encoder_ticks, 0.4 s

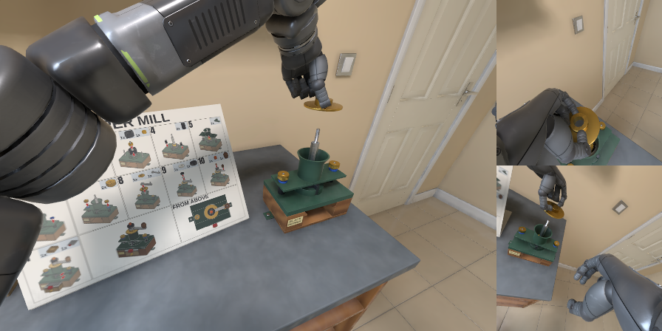R joints 160 62 -85 100 -77 109 -140, 403 -322 303, 0 0 -100, 100 1 0, 36, tips 15 21 124, 23 72 125, 6 72 126, -10 40 66, -21 39 60. L joints 137 -4 -83 47 100 -72 56, 599 -158 279, -7 -43 -90, -99 17 0, 17, tips 17 -24 107, 17 -68 108, 6 -45 63, -10 -42 56, -22 -42 51. Torso joints 133. Base. Head 0 17. Camera 216 -3 367, 86 0 -52, 0 -100 0
3863,2752,1081,3180,1168,3291,453,36,15,21,124,23,72,125,6,72,126,-10,40,66,-21,39,60,3606,2005,1105,2586,3182,1227,2689,17,17,-24,107,17,-68,108,6,-45,63,-10,-42,56,-22,-42,51,133,0,0,2048,2047,2241

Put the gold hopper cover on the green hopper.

3863,2752,1080,3180,1168,3291,453,35,15,22,124,23,72,125,6,72,126,-10,41,65,-21,39,60,3587,2029,1096,2646,3164,1248,2722,3,16,-29,104,18,-61,105,6,-45,64,-10,-42,56,-22,-42,51,133,0,0,2048,2048,2243
